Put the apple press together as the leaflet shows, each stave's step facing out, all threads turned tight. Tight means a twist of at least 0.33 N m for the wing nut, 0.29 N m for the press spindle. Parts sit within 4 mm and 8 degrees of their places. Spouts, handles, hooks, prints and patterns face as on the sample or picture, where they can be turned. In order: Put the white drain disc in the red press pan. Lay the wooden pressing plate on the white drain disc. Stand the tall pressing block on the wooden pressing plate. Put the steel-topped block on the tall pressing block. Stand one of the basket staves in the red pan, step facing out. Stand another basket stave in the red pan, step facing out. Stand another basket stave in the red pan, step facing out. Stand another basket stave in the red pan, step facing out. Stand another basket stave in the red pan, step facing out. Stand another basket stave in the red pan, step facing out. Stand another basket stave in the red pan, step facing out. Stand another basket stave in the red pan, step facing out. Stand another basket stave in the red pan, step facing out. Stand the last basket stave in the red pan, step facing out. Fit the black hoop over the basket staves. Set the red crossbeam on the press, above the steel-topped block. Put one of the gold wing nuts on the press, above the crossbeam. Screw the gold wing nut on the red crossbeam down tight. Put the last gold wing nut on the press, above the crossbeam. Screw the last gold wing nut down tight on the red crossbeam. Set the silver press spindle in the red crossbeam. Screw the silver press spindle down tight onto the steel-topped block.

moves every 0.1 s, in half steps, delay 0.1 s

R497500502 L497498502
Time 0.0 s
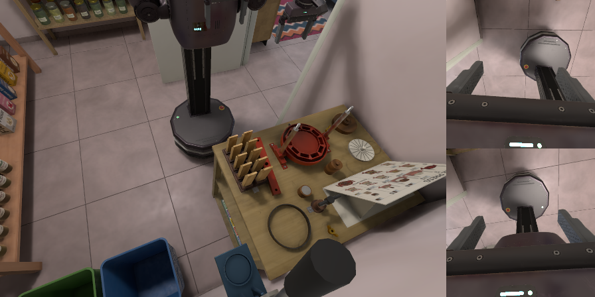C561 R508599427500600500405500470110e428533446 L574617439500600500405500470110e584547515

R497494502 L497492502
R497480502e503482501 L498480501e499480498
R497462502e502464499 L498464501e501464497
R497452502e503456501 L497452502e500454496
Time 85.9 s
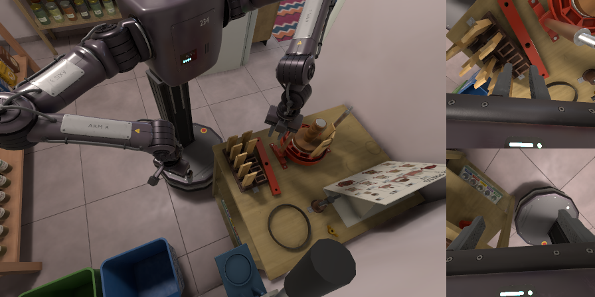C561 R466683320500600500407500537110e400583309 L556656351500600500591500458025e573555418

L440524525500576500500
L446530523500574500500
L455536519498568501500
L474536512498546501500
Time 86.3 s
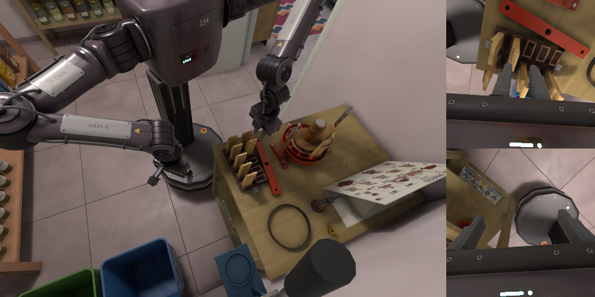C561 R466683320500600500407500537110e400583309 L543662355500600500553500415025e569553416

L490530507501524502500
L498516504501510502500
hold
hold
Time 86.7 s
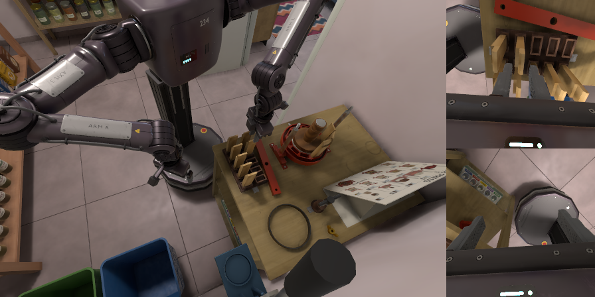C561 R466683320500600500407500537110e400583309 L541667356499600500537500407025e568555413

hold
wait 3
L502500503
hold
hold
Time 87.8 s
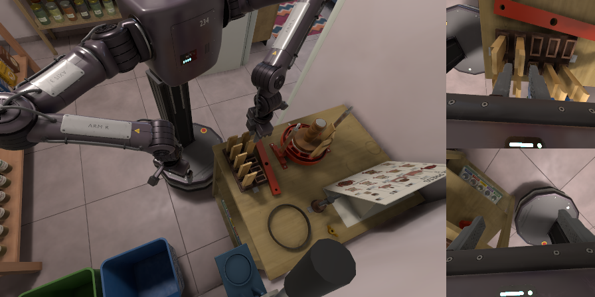C561 R466683320500600500407500537110e400583309 L541669356500600500537500407025e569555412

L501544502
L500532504499500498475
L499516503
hold
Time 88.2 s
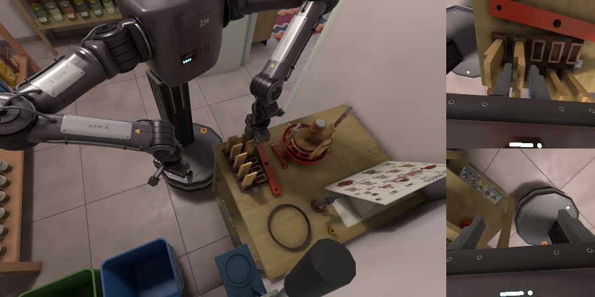C561 R466683320500600500407500537110e400583309 L541677356500600500537499407025e569560409

hold
hold
hold
hold
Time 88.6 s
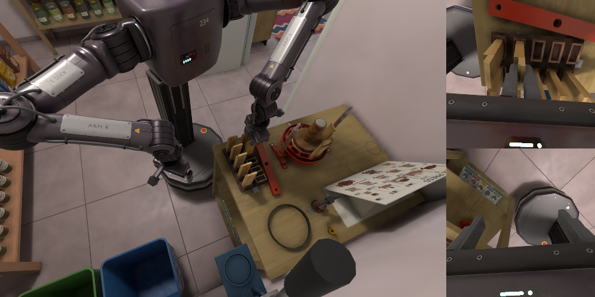C561 R466683320500600500407500537110e400583309 L541678356500600500537499407008e569561408

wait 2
L499478503
L499458503
L502450503500492500500
L508448502498482501500
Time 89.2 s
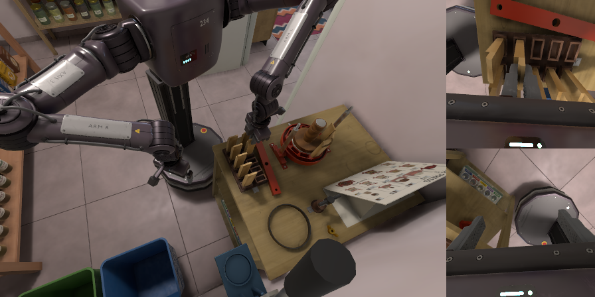C561 R466683320500600500407500537110e400583309 L541673356500600500537500407008e569558410

L524448494498460501500
L543450486500438500500
L555454481501426502500
L563458480500422500500
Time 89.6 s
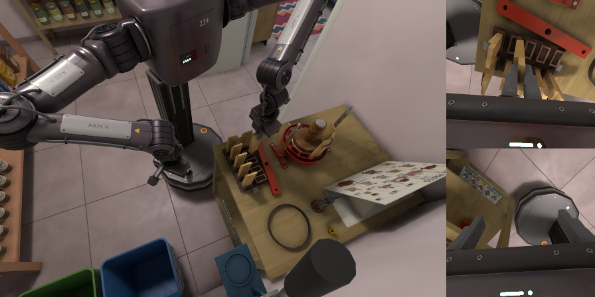C561 R466683320500600500407500537110e400583309 L546662354500600499562499422008e571555416

L570464483500420500500
L574468485500420500500
L575472487500422500500
L575476487500422500500
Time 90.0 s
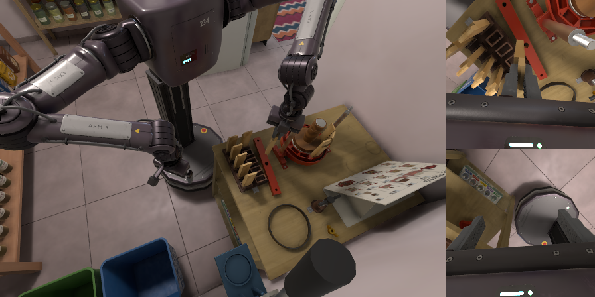C561 R466683320500600500407500537110e400584309 L561654349500600500596500472008e574556419

L576480492500420500500
L580486498500420500500
L581496504500420500500
L579504511500420500500
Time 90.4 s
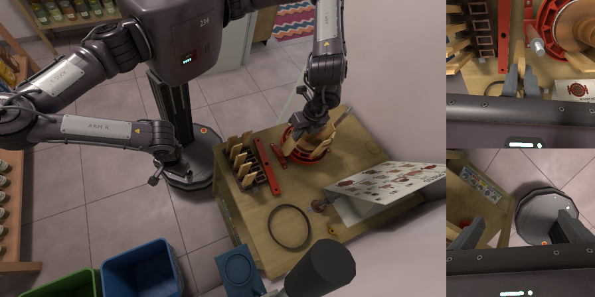C561 R466683320500600500407500537110e400584309 L578650347499600500595501532008e576560420

L576512518499422498500
L574520521501422497500e510524501
L565530520500424500500
L552540518500430500500
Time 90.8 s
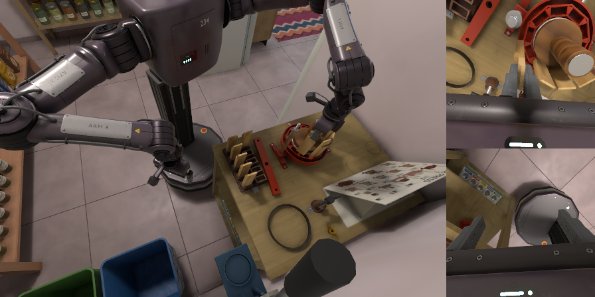C561 R466683320500600500407500537110e400584309 L596653350500600500559501581008e579565421

L529542512500452500500
L509534506500476500500
L499518503
hold
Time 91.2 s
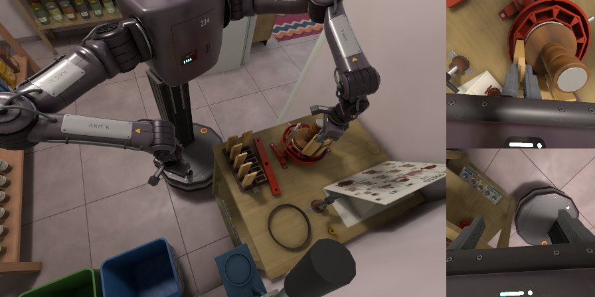C561 R466683320500600500407500537110e400583309 L603661352499600500525500597008e581572421

hold
L499498503
hold
L498504501
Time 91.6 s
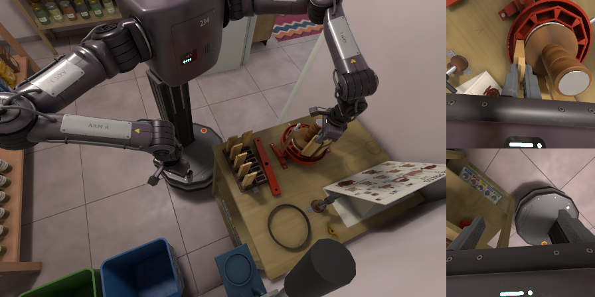C561 R466683320500600500407500537110e400583310 L603662352499600500525501597008e582573421

L498508501501500497500
L497510502
L497510502
L499510503
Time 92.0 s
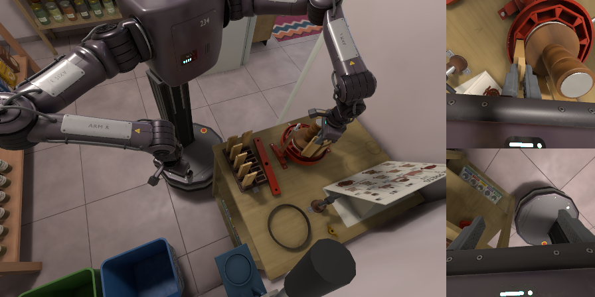C561 R466683320500600500407500537110e400583310 L603664352500600500525500597008e581573421

L500510504
L500510504
L499508503
L499508503
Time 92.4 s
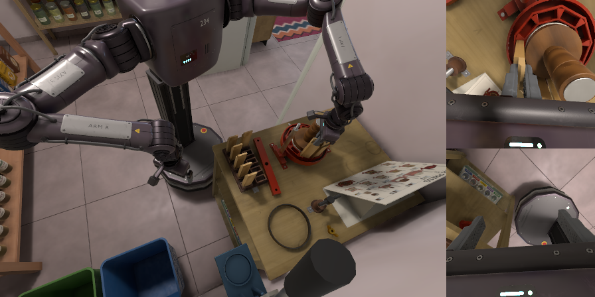C561 R466683320500600500407500537110e400583309 L603666351500600500525500597008e582575420

L499510503
L499510503
L499510503
L499508503
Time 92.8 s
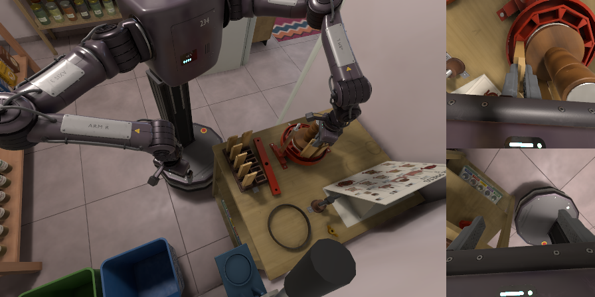C561 R466683320500600500407500537110e400583310 L603669351500600500525500597008e582576420

hold
hold
hold
L499500503
hold
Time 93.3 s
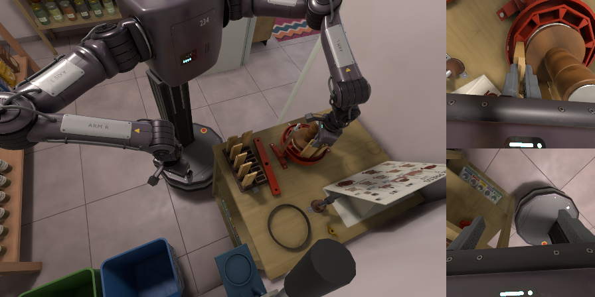C561 R466683320500600500407500537110e400583309 L603669351500600500525500597008e582576419

hold
hold
L499498503
hold
hold
hold
L499498503500500500514
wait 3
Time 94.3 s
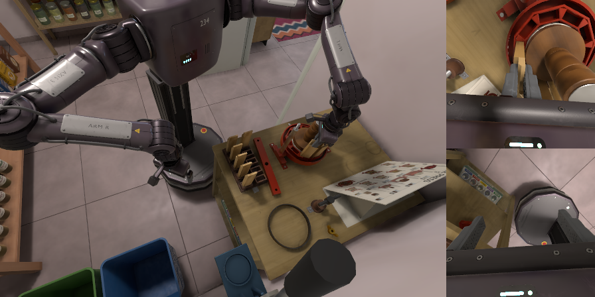C561 R466683320500600500407500537110e400583310 L603669351500600500525500597008e582576419

hold
hold
L499496503
L498482504
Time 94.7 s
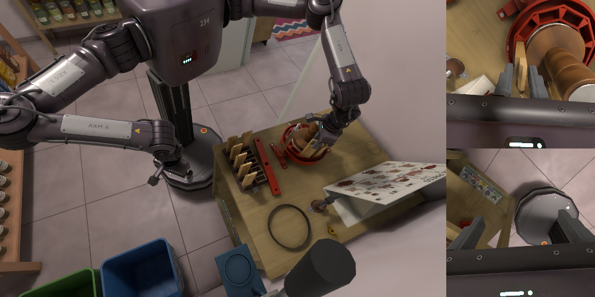C561 R466683320500600500407500537110e400583309 L603669351500600500525500597022e582576419

L498462504
L490452499
L476450492500500500503
L445460478500498500500e484476482
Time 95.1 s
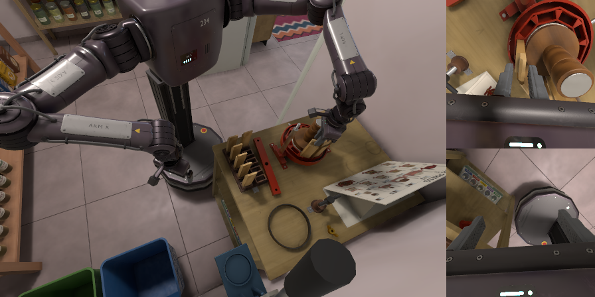C561 R466683320500600500407500537110e400583310 L602661351500600500525500597022e581573420

L419474464500494500500e475472473
L407488460500486500500
L406500458500476500500e475498461
L402510456498470501500e468500451
